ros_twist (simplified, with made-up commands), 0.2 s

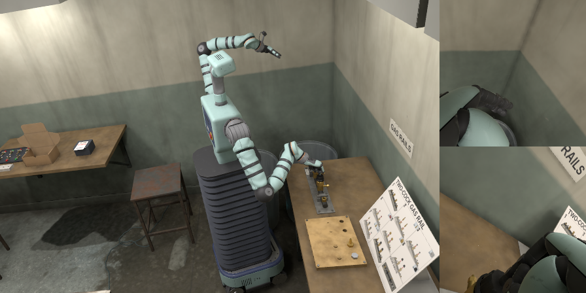R 389 -328 125, 21 -9 -97, 74 -64 22, 0, tips 18 37 68, 15 39 104, 5 37 63. L 424 239 598, 65 -55 -53, -41 -84 36, 81, tips 13 10 103, 18 -89 104, 3 -89 105. Base. Camera -292 -1665 1287, 12 84 -53, 96 -24 -16

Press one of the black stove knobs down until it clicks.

right_twist: {linear: {x: -0.003, y: 0.002, z: -0.019}, angular: {x: 0.00, y: 0.00, z: 0.00}}
right_gripper: {position: 0.000}
right_thumb: {thumb_x: 0.000, thumb_y: 0.000, thumb_z: 0.000}
right_index: {index_x: -0.004, index_y: 0.003, index_z: -0.004}
right_middle: {middle_x: 0.000, middle_y: 0.000, middle_z: 0.000}
left_twist: {linear: {x: -0.006, y: 0.003, z: 0.001}, angular: {x: 0.00, y: 0.00, z: 0.00}}
left_gripper: {position: 0.081}
left_thumb: {thumb_x: 0.000, thumb_y: 0.000, thumb_z: 0.000}
left_index: {index_x: 0.000, index_y: 0.000, index_z: 0.000}
left_middle: {middle_x: 0.000, middle_y: 0.000, middle_z: 0.000}
cmd_vel: {linear: {x: 0.000, y: 0.000}, angular: {z: 0.00}}
